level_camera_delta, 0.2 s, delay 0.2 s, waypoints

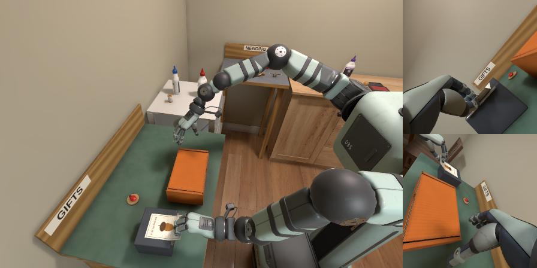R -50 570 615, -2 100 -2, -79 -3 -61, 79, tips 13 -7 104, 17 84 106, 3 86 105, -11 86 102. L -60 623 271, -71 70 7, 70 71 -7, 0, tips 13 -33 104, 17 -43 105, 4 -44 104, -11 -43 103. Base. Camera 714, 1 67 75, 100 -1 0

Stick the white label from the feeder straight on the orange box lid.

R500500500500501500499t500500501i501502499m500500500r500500500 L492478501t501493498i500506498m500501499r501503499 B501500500
